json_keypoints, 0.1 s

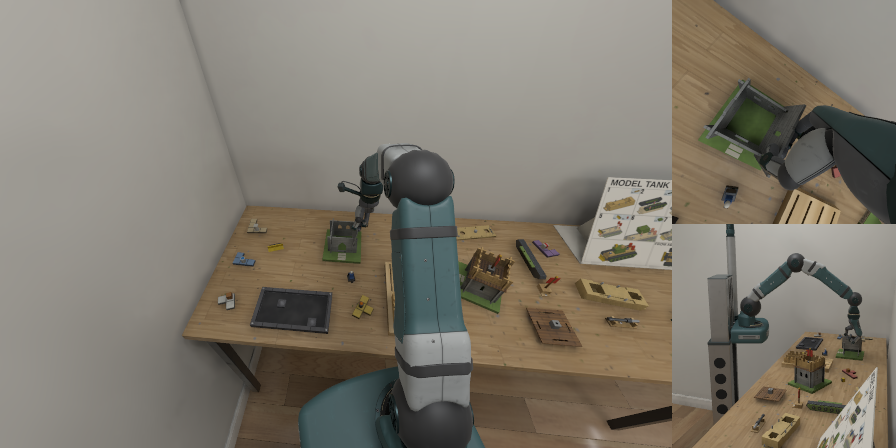R 586 -69 901, -52 30 -80, 70 -40 -60, 0, tips 34 37 106, 20 41 106, 6 43 74. Base. Camera 19 154 1552, 68 -17 -71, -24 -97 0
{"arm": {"points": [648.0, -104.4, 997.4, 579.0, -64.6, 907.1, 593.0, -72.5, 895.1], "thumb": [34.2, 37.3, 105.6], "index": [20.4, 40.7, 106.4], "middle": [6.2, 43.3, 74.0]}, "base": [0.0, 0.0, 0.000]}

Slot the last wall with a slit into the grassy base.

{"arm": {"points": [648.3, -103.3, 993.3, 579.3, -63.6, 903.0, 593.3, -71.5, 891.0], "thumb": [30.2, 37.7, 105.5], "index": [20.4, 40.1, 105.8], "middle": [6.2, 43.3, 73.9]}}
